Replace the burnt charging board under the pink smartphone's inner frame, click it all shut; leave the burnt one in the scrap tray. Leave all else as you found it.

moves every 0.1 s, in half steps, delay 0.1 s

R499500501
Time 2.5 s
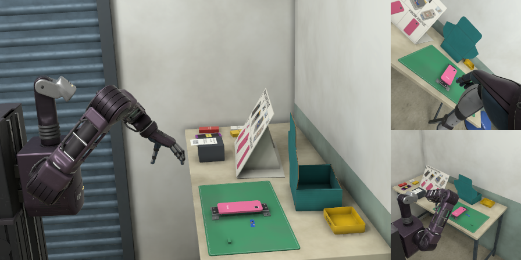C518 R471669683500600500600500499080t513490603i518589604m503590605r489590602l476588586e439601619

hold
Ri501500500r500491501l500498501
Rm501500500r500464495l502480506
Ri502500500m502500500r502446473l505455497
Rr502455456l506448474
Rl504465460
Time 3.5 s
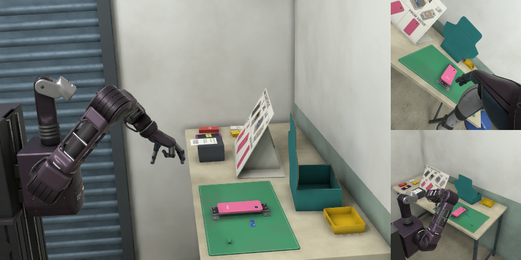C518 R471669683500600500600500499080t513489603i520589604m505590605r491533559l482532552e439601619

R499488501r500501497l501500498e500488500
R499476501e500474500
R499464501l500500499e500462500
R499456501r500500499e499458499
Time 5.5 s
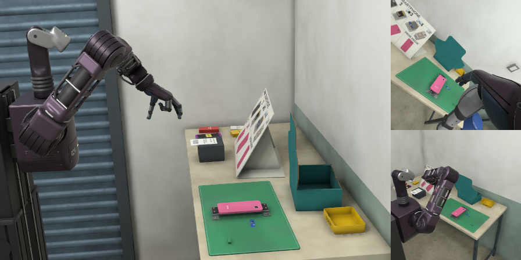C518 R471628683500600500600500499080t513489603i520589604m505590605r491534556l482532550e439560619

R499480501e503472503
hold
hold
hold
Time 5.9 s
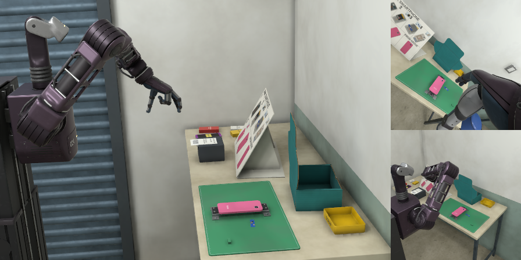C518 R471624683500600500600500499080t513489603i520589604m505590605r491534556l482532550e439556620

hold
hold
hold
R493504504503500506500
R483512512509500514500
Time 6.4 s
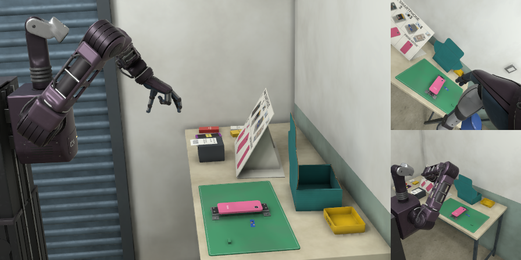C518 R471625683498600501600502499080t513489603i520589604m505590605r491534556l482532550e440556619

R472520518516500521500
R461526524522502529500
R450526530528504540500
R440524537534504549500
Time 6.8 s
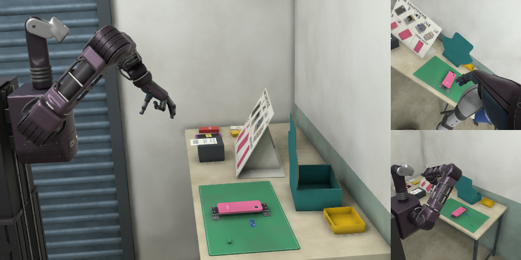C518 R462630688478596516597523499080t513489603i520589604m505590605r491534556l482532550e445562616

R432516540540506557500
R427504541544512564500
R423488543548516574500
R426470543552518582500e540582455
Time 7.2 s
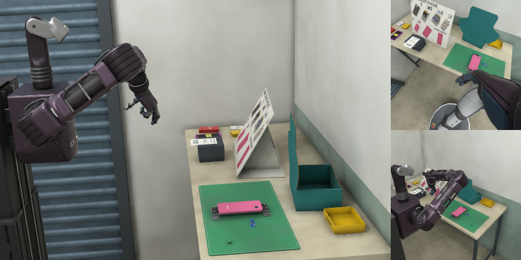C518 R446630698442567546577563506080t513489603i520589604m505590605r491534556l482532550e454575609

R439450538554524588500
R457432528553530595500
R482418516553532601500
R513410501551536606500
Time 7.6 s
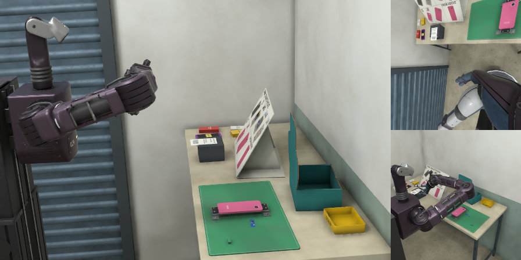C518 R436614705431498573525593527080t513489603i520589604m505590605r491534556l482532550e460595599

R545414485549540611500
R577426466545544615500e486626442
R603448447542544618500e470624436
R623478429538546622500
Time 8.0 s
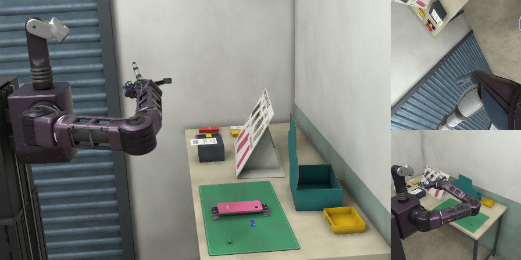C518 R453597698487435575465574557080t513489603i520589604m505590605r491534556l482532550e458621586

R634516415534546621500
R633554401530544620500
R623590391524544620500
R603622386521542620500
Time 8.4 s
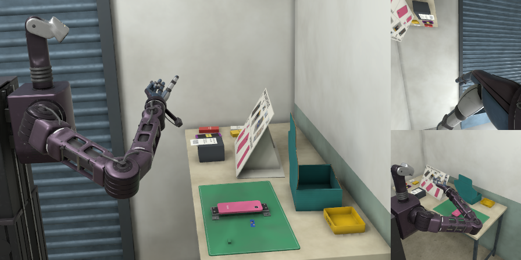C518 R484607676566447553447516583080t513489603i520589604m505590605r491534556l482532550e444643574

R576646385518542614500e405572451
R547662387515540611500e403562454
R514670392511536610500e403544457
R485670397508532604500e404528458
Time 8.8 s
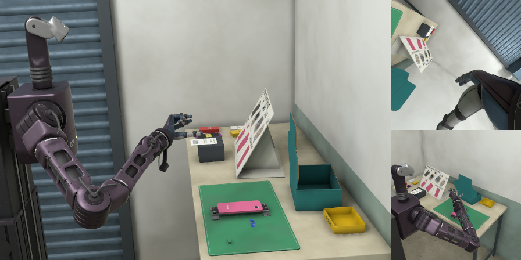C518 R496642651596513526478473594080t513489603i520589604m505590605r491534556l482532550e425655563

R458660408504530598500e410514461
R437650415502528593500e417504465
R420632424501524589500e423496468
R411612434499520582500e433488472
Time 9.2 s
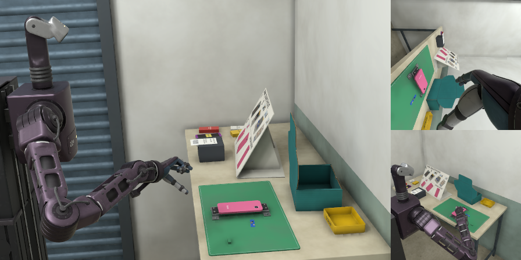C518 R483675632570571511517469593080t513489603i520589604m505590605r491534556l482532550e407656556

R405592446498518572500e441482475
R408574454496516565500e453480477
R413558461496512560500e460480481
R420544468496510551500e466480484
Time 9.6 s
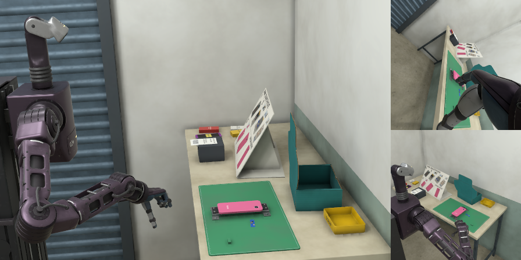C518 R463692621529596503539485591080t513489603i520589604m505590605r491534556l482532550e396652551

R427534475495508543500e473480485
R442524483498506534500e481482488
R457514487498504526500e486486492
R472508492498502517500e491490495
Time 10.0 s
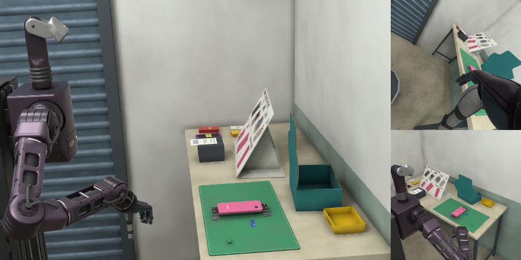C518 R449698616504600501546497589080t513489603i520589604m505590605r491534556l482532550e391649549

R486504498499500510500e497496497
R494502500
hold
hold
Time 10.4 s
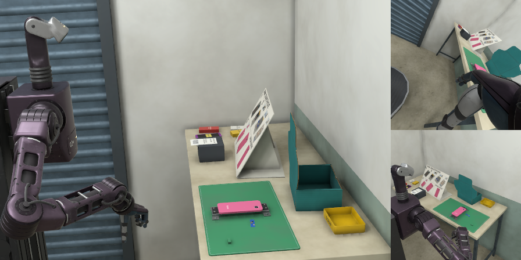C518 R447699615500600500546500589080t513489603i520589604m505590605r491534556l482532550e391648548

hold
hold
hold
R502498504
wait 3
B502500502
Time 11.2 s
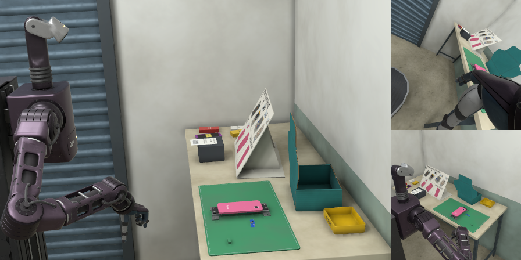C518 R447698616500600500546500589080t513489603i520589604m505590605r491534556l482532550e391649548

B509500511
B520500524
B532501539
B542502551
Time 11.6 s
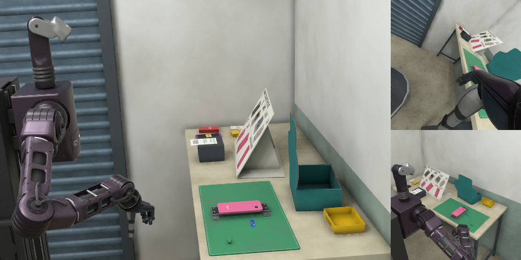C518 R457698621500600500540500592080t513489603i520589604m505590605r491534556l482532550e407649550

B550503560
B556503567
R499500504 B559503572
B559504573
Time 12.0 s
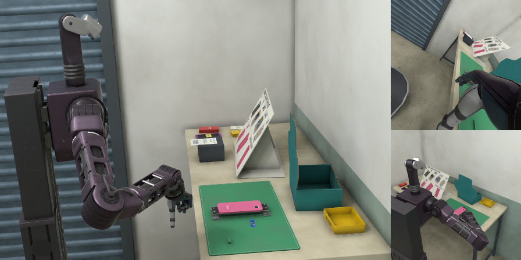C518 R487699641500600500521500598080t513489603i520589604m505590605r491534556l482532550e451649562

B558504571
B554503565
B547502557
B538502547
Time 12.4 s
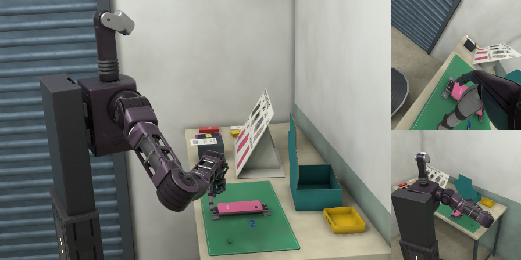C518 R512699667499600500501500600080t513489603i520589604m505590605r491534556l482532550e491649582

B528501534
B516500519
hold
hold
